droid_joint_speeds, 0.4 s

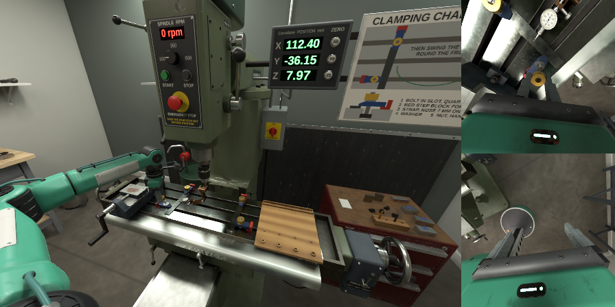R joints 162 71 -124 110 -57 115 -140, 393 -422 381, 0 0 -100, 0 -100 0, 110. L joints 55 87 -55 91 88 -89 139, 484 642 60, 0 0 -100, -71 -70 0, 29. Torso joints 675. Base. Head 32 24. Camera 132 50 551, 77 48 -41, 53 -85 0

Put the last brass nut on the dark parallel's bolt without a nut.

[0.00, 0.00, 0.00, 0.00, 0.00, 0.00, 0.00, 0.00, 0.01, -0.05, 0.01, 0.00, -0.03, -0.02, 0.04, 1.00, 0.000, 0.000, 0.000, 0.000, 0.00, 0.00]
